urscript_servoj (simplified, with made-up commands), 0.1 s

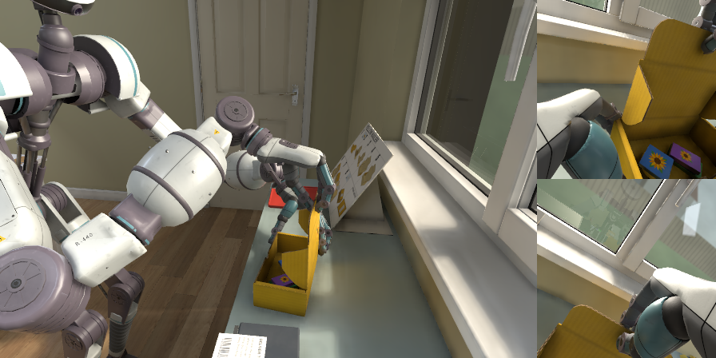R joints 78 27 -50 114 12 -91 55, 792 -43 1026, 34 -2 -94, 94 -4 34, 0, tips 22 48 153, 30 65 154, 6 67 154. L joints 49 32 -28 103 53 -52 43, 745 59 843, -2 -71 -70, -100 4 -1, 119, tips 22 14 151, 30 -129 154, 6 -121 155. Torso joints 450. Base. Camera 858 -682 1346, -24 89 -39, 96 27 1
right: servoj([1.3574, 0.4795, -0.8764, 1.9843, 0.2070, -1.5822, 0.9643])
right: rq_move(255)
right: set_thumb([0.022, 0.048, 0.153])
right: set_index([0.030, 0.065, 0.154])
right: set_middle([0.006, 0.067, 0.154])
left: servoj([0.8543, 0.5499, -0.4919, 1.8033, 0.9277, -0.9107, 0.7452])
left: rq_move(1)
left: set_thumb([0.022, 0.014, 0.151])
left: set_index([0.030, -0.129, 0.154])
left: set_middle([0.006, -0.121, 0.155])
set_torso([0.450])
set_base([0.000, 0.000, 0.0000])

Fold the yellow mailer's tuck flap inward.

right: servoj([1.3582, 0.4767, -0.8778, 1.9839, 0.2043, -1.5837, 0.9648])
right: set_thumb([0.024, 0.066, 0.146])
right: set_index([0.029, 0.052, 0.149])
right: set_middle([0.007, 0.062, 0.151])
left: servoj([0.8576, 0.5482, -0.4945, 1.7960, 0.9334, -0.9181, 0.7466])
left: rq_move(34)
left: set_thumb([0.021, -0.009, 0.155])
left: set_index([0.028, -0.111, 0.158])
left: set_middle([0.006, -0.114, 0.156])
set_base([0.000, 0.000, 0.0004])
